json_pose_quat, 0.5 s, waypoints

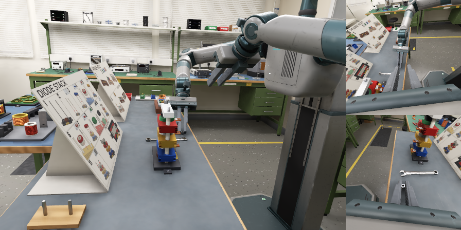R 538 -52 20, 18 72 -67, 97 -25 0, 12. L 476 100 256, 8 -76 -64, -99 -10 0, 29. Camera 820 830 365, -25 -93 -29, -97 24 5
{"right": {"position": [0.538, -0.052, 0.020], "rotation": [0.252, -0.721, -0.560, -0.322], "gripper": 0.012}, "left": {"position": [0.476, 0.100, 0.256], "rotation": [0.285, 0.673, -0.607, 0.313], "gripper": 0.029}}

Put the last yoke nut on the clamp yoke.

{"right": {"position": [0.539, -0.047, 0.045], "gripper": 0.000}, "left": {"position": [0.476, 0.101, 0.256], "rotation": [0.284, 0.671, -0.610, 0.313]}}
